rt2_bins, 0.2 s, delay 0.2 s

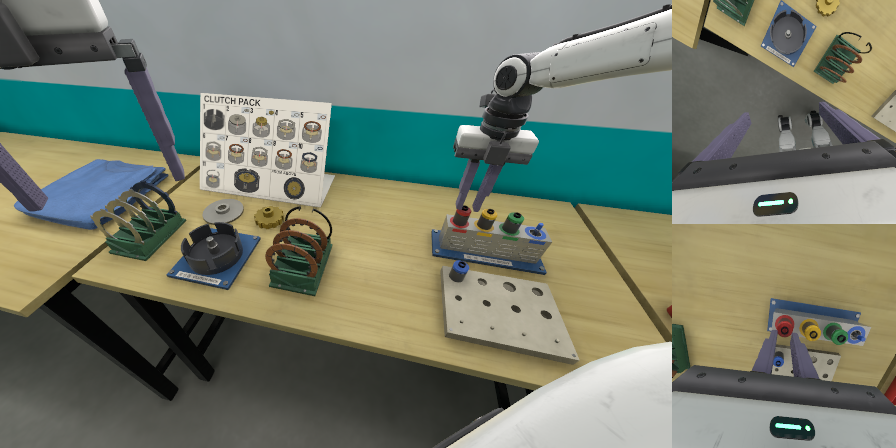R 457 -511 149, 0 0 -100, -62 -78 0, 25. L 493 87 350, 0 0 -100, 0 -100 0, 128. Base. Camera 146 -36 516, 68 -32 -66, -43 -91 0

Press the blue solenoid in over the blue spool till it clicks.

0 102 149 121 128 128 128 205 128 128 128 128 128 128 0 128 128 128
